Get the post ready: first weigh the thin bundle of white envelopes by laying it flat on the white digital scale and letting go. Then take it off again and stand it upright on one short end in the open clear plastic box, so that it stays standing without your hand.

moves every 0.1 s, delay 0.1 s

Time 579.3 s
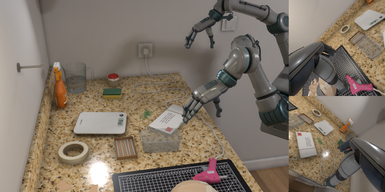C529 R566615579499600500401499488093t515490622i521603619m504605623r487605619l472601598e666598612 L549633455500600500599500513093t515510622i521397619m504395623r487394619l472398598e602602533

hold
R500498500 L500498500
R500494500e500494500 L500494500e500494500
R500488500e500487500 L500488500e500487500
R500482500e500481500 L500482500e500481500
R500477500e500479499 L500477500e500479500
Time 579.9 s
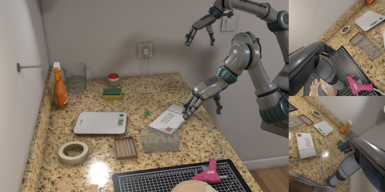C529 R566612579499600500401499488093t515490622i521603619m504605623r487605619l472601598e666596612 L549630455500600500599500513093t515510622i521397619m504395623r487394619l472398598e602599533

R500473500e499478498 L500473500e501478499
R500476500e499479499 L500477500e500479499
R500479499e500479500 L500480500e500479500
R500479500e500479500 L500479500e500479500
R500480500e500480501 L500480500e500480500
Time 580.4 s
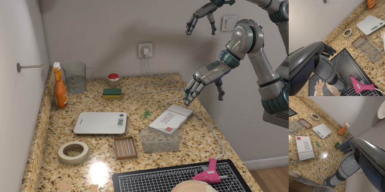C529 R566598579499600500401499488093t515490622i521603619m504605623r487605619l472601598e666584611 L549616455500600500599500513093t515510622i521397619m504395623r487394619l472398598e602588533

R500480500e500480501 L500480500e500480500
R500480500e501479500 L500480500e500480500
R500480501e501479500 L500479500e500479500
R500479500e500479500 L500478500e500479500
R500480500e500480500 L500480500e500479500
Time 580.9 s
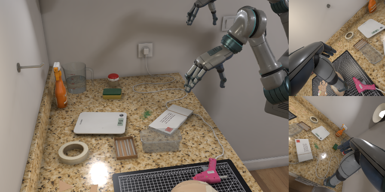C529 R566587579499600500401499488093t515490622i521603619m504605623r487605619l472601598e666573611 L549604455500600500599500513093t515510622i521397619m504395623r487394619l472398598e602576532

R500481500e500480500 L500481500e500480500
R500480500e500480500 L500480500e500480500
R500480500e500480500 L500480500e500480500
R500481500e501480501 L500482500e500480501
R500486500e502480503 L500486500e499481502
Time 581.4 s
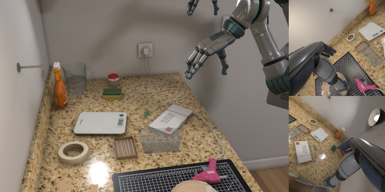C529 R566576579499600500401499488093t515490622i521603619m504605623r487605619l472601598e666562611 L549593455500600500599500513093t515510622i521397619m504395623r487394619l472398598e602565532

R500491500e502486503 L500491500e499487502
hold
hold
hold
Lt500502500i500496499m500499500
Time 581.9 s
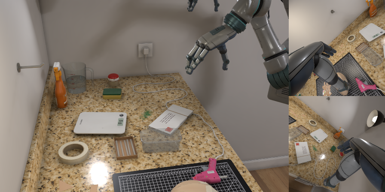C529 R566573579499600500401499488093t515490622i521603619m504605623r487605619l472601598e666556612 L549590455500600500599500513093t515510622i521397619m504395623r487394619l472398598e602560533

Lt500511497i500489494m500492496r500496498l500499499
Lt500520492i500482489m500487492r500491495l499494496
R500500500 Lt500522486i500481485m500481486r500479486l498486488
L500500500t501516488i500485487m500482486r500478483l497481482
Lt499508490i500492490m500489490
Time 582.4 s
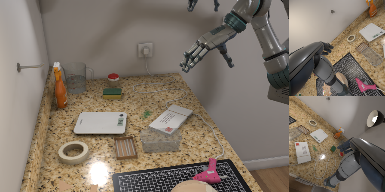C529 R566573579499600500401499488093t515490622i521603619m504605623r487605619l472601598e666556612 L549590455500600500599500513093t515531613i521376607m504378612r487379610l470388591e602560533

Lt500504494i500496494m500493493
Lr500497497l499496495
Li500499499
L499501500
L497506499499502500500
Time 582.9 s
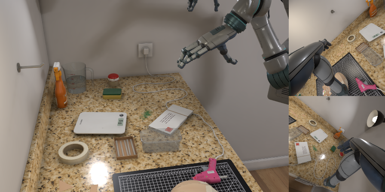C529 R566573579499600500401499488093t515490622i521603619m504605623r487605619l472601598e666556612 L549590455500600500599500513093t515537605i521370599m504368603r487367600l468376577e602560533

L494514497499505500500
L490521497498508501500e500497493
L487529496497511501500e501496491
L484536498497513501500e499496488
L481543500496515502500e498496487
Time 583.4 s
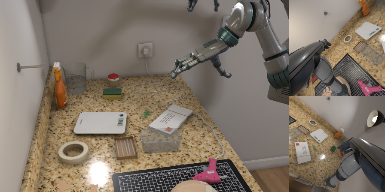C529 R566573579499600500401499488093t515490622i521603619m504605623r487605619l472601598e666556612 L544602453499600497600501498093t515537605i521369599m504368603r487367599l468376577e601559530

L479549504495517503500e499496486
L478557510494518504500e499496484
L479561517494518504500e499495483
L480562525494518504500e499495481
L480559535494518506500e500496482
